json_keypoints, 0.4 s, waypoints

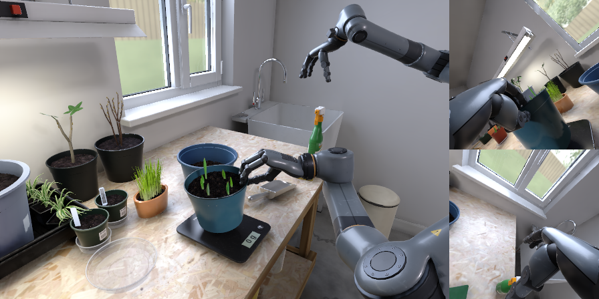R 601 -353 362, 0 0 -100, 91 -42 0, 96, tips 17 -13 122, 29 106 123, 6 107 125, -18 107 121. L 594 168 165, 62 36 -69, -60 -35 -72, 2, tips 17 -41 121, 25 -61 123, 6 -59 121, -14 -61 123. Camera 304 718 516, 51 -77 -40, -83 -55 0
{"right": {"points": [601.5, -352.7, 481.9, 548.8, -328.4, 361.9, 653.9, -377.4, 361.9], "thumb": [16.9, -12.7, 121.9], "index": [29.1, 106.0, 123.5], "middle": [5.6, 107.0, 124.6], "ring": [-18.0, 106.8, 121.1]}, "left": {"points": [519.1, 124.4, 248.5, 586.8, 164.1, 157.1, 600.2, 171.9, 173.2], "thumb": [17.3, -41.1, 121.4], "index": [24.8, -61.1, 123.0], "middle": [5.6, -58.8, 121.3], "ring": [-13.8, -60.6, 122.7]}}

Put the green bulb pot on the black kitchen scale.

{"right": {"points": [600.2, -353.0, 482.5, 547.5, -328.7, 362.4, 652.7, -377.7, 362.5]}, "left": {"points": [512.7, 112.5, 221.6, 587.8, 155.3, 137.8, 598.7, 161.9, 153.3], "thumb": [18.5, -65.2, 109.5], "index": [23.6, -46.7, 117.1], "middle": [5.6, -48.3, 115.5], "ring": [-12.8, -55.1, 120.7]}}
